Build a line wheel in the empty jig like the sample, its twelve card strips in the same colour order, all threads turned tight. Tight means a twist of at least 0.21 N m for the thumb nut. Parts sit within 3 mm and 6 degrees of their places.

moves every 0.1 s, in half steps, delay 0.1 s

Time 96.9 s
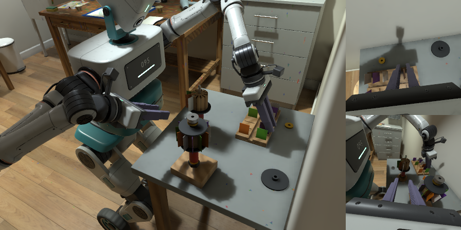C538 R484617410560554559570500429036e376611357 L573651422536591479449500414020e542565507

hold
hold
hold
hold
hold
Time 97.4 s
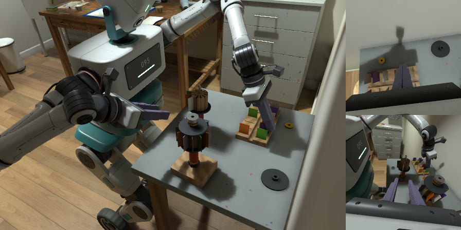C538 R484617410560554559570500429036e376611357 L573651422536591478449500414000e542565507

L500482500
L500460500
L496438499500504498500
L485424495500512500500
L455422492500528500500
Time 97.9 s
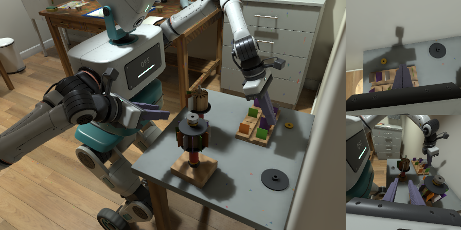C538 R484617410560554559570500429036e376611357 L572641421536590477447500415000e540561510

L425428486500548500500
L404432485500562500500
L394434483500568500500
L389436482500572502500
L387434482500572502500
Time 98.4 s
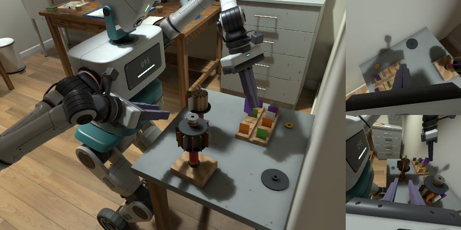C538 R484617410560554559570500429036e376611357 L548621418521590462412501453000e540558518

L386436487500574502500e500498498
L386442495500574500500
L389456519500572500500
L399474541502568502500
L420490547502556502500
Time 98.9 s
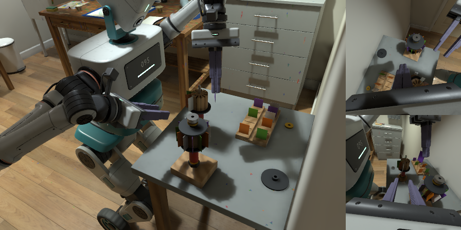C538 R484617410560554559570500429036e376611358 L518606419493590458402501519000e541559519

L443506539500540502500
L468522524500522502500
L488530509500508502500
L496522501
hold
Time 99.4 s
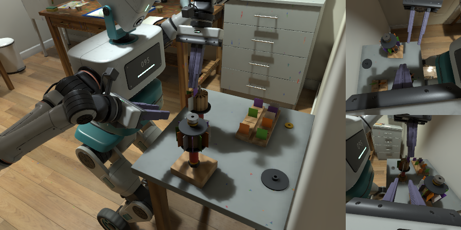C538 R484617410560554559570500429036e376611358 L507610426482591462410501544000e544563522

L502500500500500500500
L502500500
hold
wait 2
L500508500
L500516500
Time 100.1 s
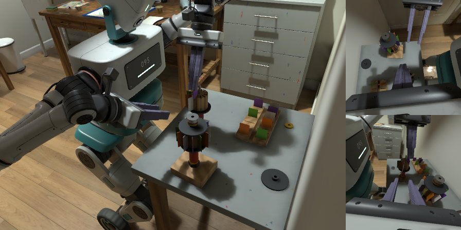C538 R484617410560554559570500429036e376611358 L507610426482591462410501544000e544563522

L500520500
L500522500500502500500e501504504
L500532502500504500500
L498540502500504500500
L498542502500504500500
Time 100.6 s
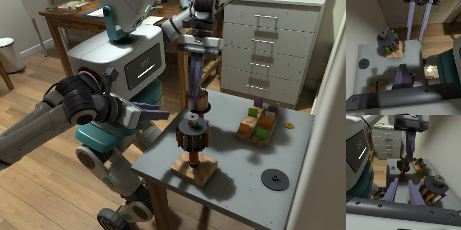C538 R484617410560554559570500429036e376611357 L507617426481591462411500545000e545566522

L498540500500504500500
L500532502500504500500
L501520504
L501508504
hold
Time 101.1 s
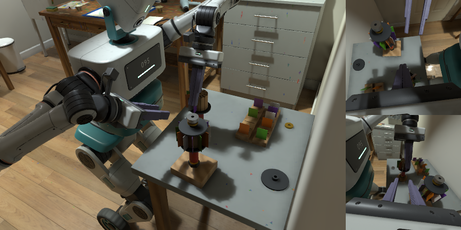C538 R484617410560554559570500429036e376611357 L507625427480590462412500548000e547569522

hold
L500500502500500500510
L500500502500500500509
hold
hold
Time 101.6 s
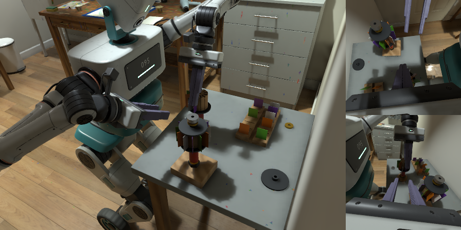C538 R484617410560554559570500429036e376611357 L507625427480590462412500548009e547569523

hold
hold
hold
hold
L500482498
L503464497500498500512
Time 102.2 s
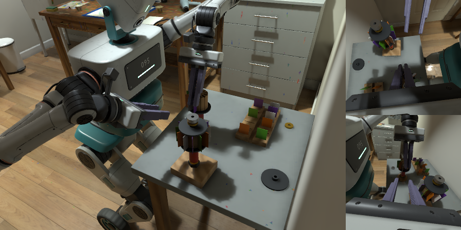C538 R484617410560554559570500429036e376611357 L507624427480590462412500548008e547568523

L518456496500488500500
L539462491500472500500
L572478482500448500500e482470510
L601496475502428500500e480468504
L619510471500416500500e480470494
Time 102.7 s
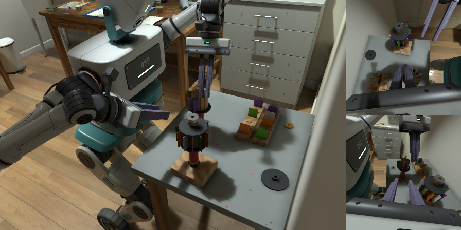C538 R484617410560554559570500429036e376611357 L522616423495591458401500513012e543562524

L623526474500412500500
L622542477500414498500
L616554478500416498500
L610562479500420498500
L603566483500426498500
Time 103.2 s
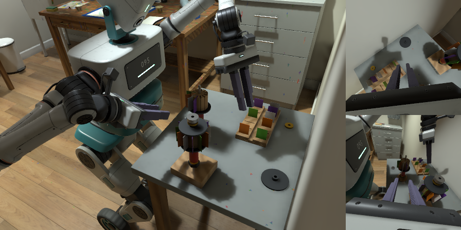C538 R484617410560554559570500429036e376611357 L554628417526591467422500438020e540559513

L581560486500440498500
L557554491500456498500e492512448
L534546494500474498500
L514538497
L504524499500498500500
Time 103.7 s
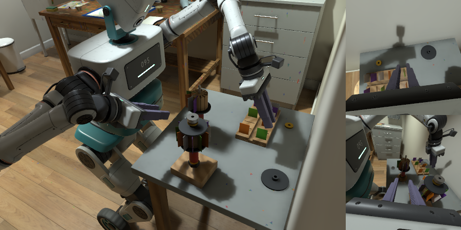C538 R484617410560554559570500429036e376611357 L568642414536591478448500414020e539563502

hold
hold
hold
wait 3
L500514500
L500530498
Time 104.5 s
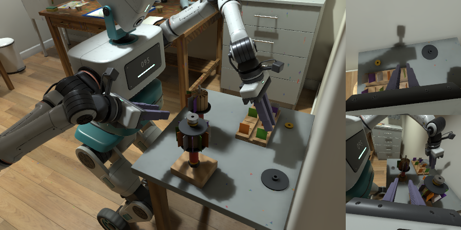C538 R484617410560554559570500429036e376611358 L568644414536591478448500414020e539563501

L498538498500498500500
L498534500
L500520500
hold
hold
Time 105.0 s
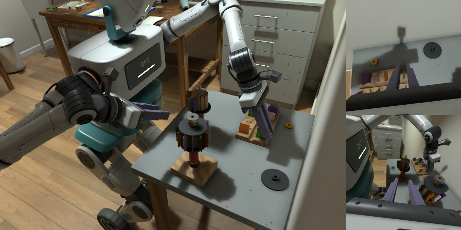C538 R484617410560554559570500429036e376611358 L568651414536591479449500414020e540566500

L500500500500500500480
hold
hold
hold
hold
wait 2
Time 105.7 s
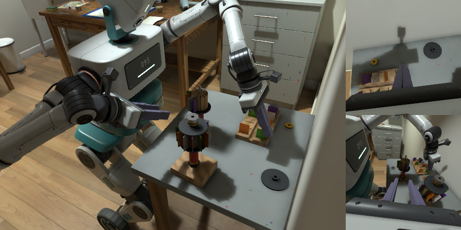C538 R484617410560554559570500429036e376611358 L568651414536591479449500414000e540566500

hold
L500482500
L500462500
L496442501500502500500
L489428498500506500500
L472420494500514500500
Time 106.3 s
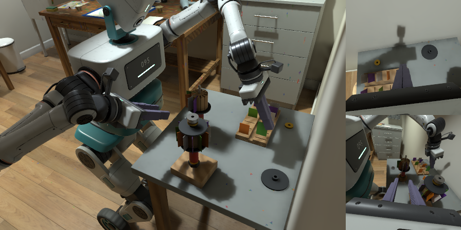C538 R484617410560554559570500429036e376611357 L567639414536591478447500415000e539562502

L451418491500524500500
L429418487500534500500
L419418485500540500500e480470519
L411422489500544500500
L407426496500546500500
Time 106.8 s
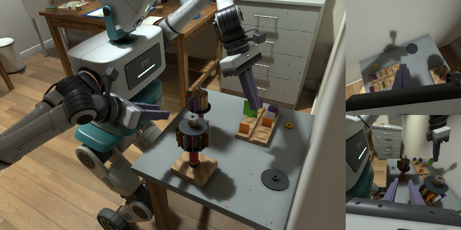C538 R484618410560554559570500429036e376611357 L548616411527590467423500436000e534554508

L401440514500552502500
L398454531502556502500
L401470543500554500500
L409484549500550500500
L428498543500542502500e511506539
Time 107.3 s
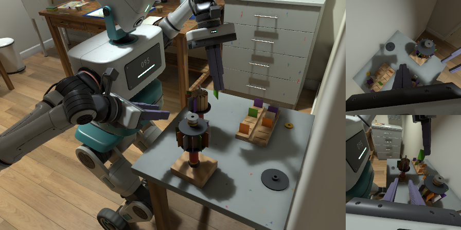C538 R484617410560554559570500429036e376611357 L521605420509590458402501481000e535553520

L448510532503530503500e510508524
L471522517502516502500
L489528507500506502500
L498520500
hold
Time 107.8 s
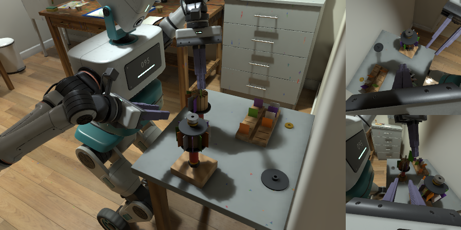C538 R484617410560554559570500429036e376611357 L514609424502590457400500496000e538555524

hold
hold
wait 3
L500508502500502500500
L500516502
L500520502
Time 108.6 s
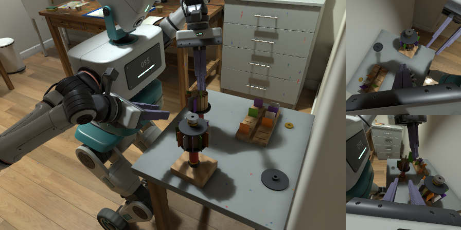C538 R484617410560554559570500429036e376611357 L514611424501591458400500496000e538556524

L500522500
L502532500
L502540500
L500542500500498500500
L500542502
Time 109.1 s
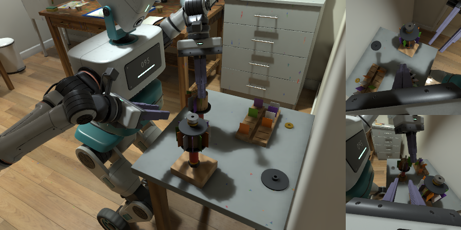C538 R484617410560554559570500429036e376611357 L514619424501591458400500496000e540558523

L501532504
L499520506
L499510504
hold
hold
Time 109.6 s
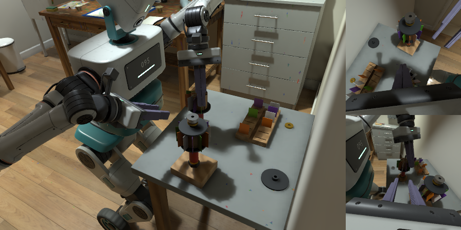C538 R484617410560554559570500429036e376611357 L514625425502591458400500495000e541560523

hold
L500500502500500500510
L500500500500500500509
L500500500
hold
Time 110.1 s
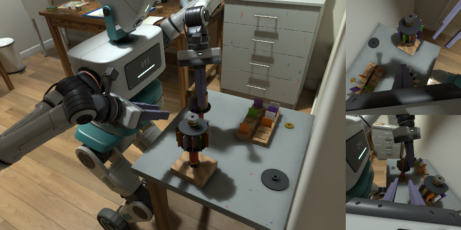C538 R484617410560554559570500429036e376611357 L514625425502591458400500495000e541560523

hold
hold
hold
hold
L500482500
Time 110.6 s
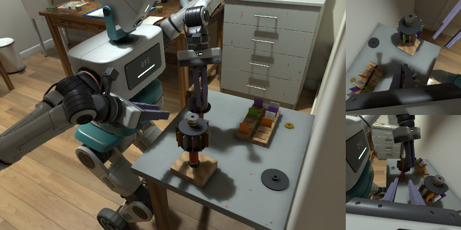C538 R484617410560554559570500429036e376611357 L514625425502591458400500495008e541560523

L502466500500498500512
L514456499500490500500e485480505
L530460497500480500500
L562482494500460500500
L590512490500440500500
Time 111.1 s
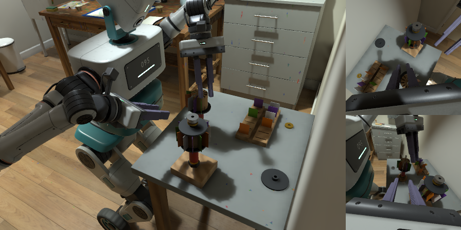C538 R484617410560554559570500429036e376611357 L522617425509591459402500478020e538555524

L600542490502432500500
L599562492502430498500
L597570493500432498500e490496455
L591568494498438498500
L571560496500450498500
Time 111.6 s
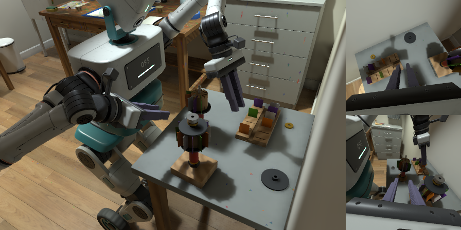C538 R484617410560554559570500429036e376611357 L548632422531591472434500425020e536555514

L549552497500466498500
L528544498500480498500
L512536499
L502520500500498500500
hold
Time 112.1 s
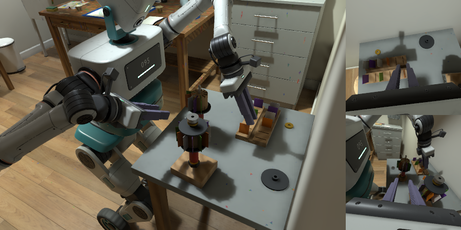C538 R484617410560554559570500429036e376611357 L555642422536591478448500414020e537558507

hold
L500500500
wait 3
L500516500
L500532500
L500538500
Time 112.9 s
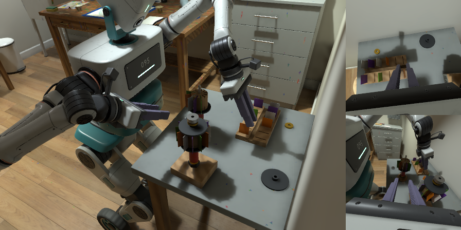C538 R484617410560554559570500429036e376611357 L556646422536591478448500414020e538559507

L500534500
L498520500
L500506500
hold
L500500500500500500480
hold
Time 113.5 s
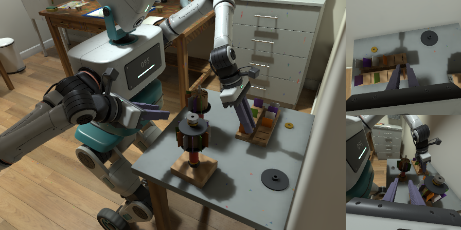C538 R484617410560554559570500429036e376611357 L556651422536591478448500414020e538560505

hold
hold
hold
hold
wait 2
L500480500
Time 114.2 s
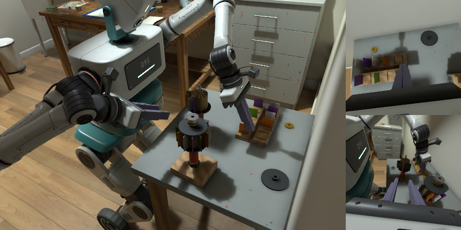C538 R484617410560554559570500429036e376611357 L555651422536591478448500414000e538560505

L500458500
L496434501e486474520
L490418502500504502500e483470524
L472404504500510500500
L456398506500516500500
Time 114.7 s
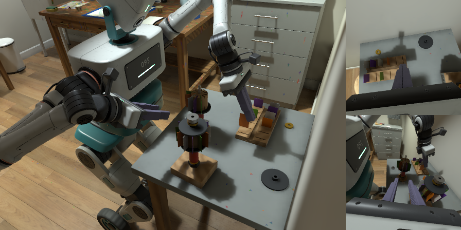C538 R484617410560554559570500429036e376611357 L554635422536591477446500416000e535554511

L443394509500522500500
L435396511500526500500
L417414513500532500500
L405436513500536502500
L410466512500532502500
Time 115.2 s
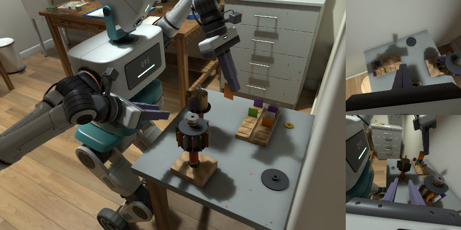C538 R484617410560554559570500429036e376611357 L535608425529590469427500432000e530547521

L428492510500526500500e491490514
L456516506500516500500e495496507
L482528502500508502500e504504499
L498522498
R500500500 L500508500
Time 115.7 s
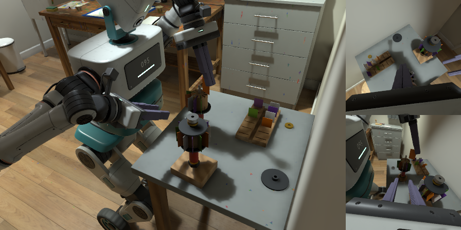C538 R484617410560554559570500429036e376611357 L522609427523591464416500445000e529547523

hold
hold
hold
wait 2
L502510500
L502518498
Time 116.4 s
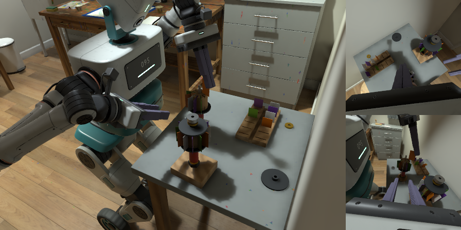C538 R484617410560554559570500429036e376611358 L521610427523591464416499445000e529547522

L500520498
L500522500
L500532500
L500540500500502500500
L498544500500504500500
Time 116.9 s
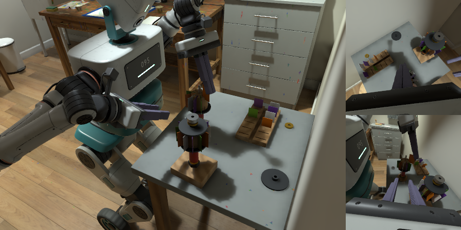C538 R484617410560554559570500429036e376611358 L522617427523591464416499445000e531548521

L498540500500504500500
L497532503
L497520503500502500500
L498510502
hold
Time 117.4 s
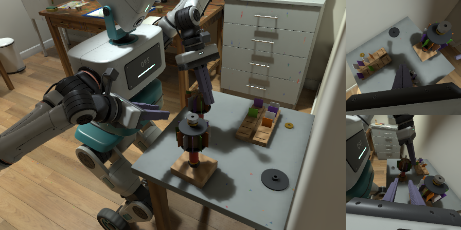C538 R484617410560554559570500429036e376611358 L521625427522591464415500448000e533550520

hold
hold
L500500500
hold
L500500500500500500510
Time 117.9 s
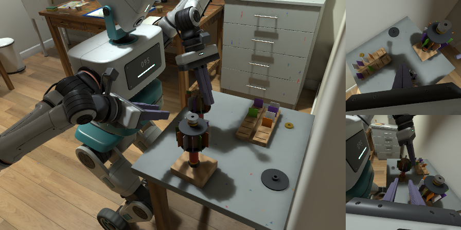C538 R484618410560554559570500429036e376611358 L521626427522591464415500448000e533550521

L500500500500500500509
hold
hold
hold
hold
hold
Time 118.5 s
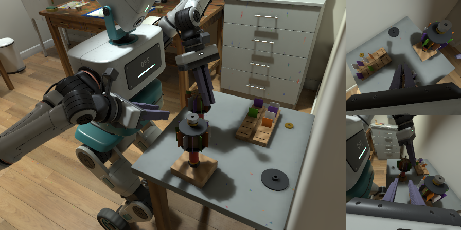C538 R484617410560554559570500429036e376611358 L521626427522591464415500448008e533550521

hold
L500482500
L502466500500500500512
L517462502500496500500
L538472506500492500500
L568500509500484500500
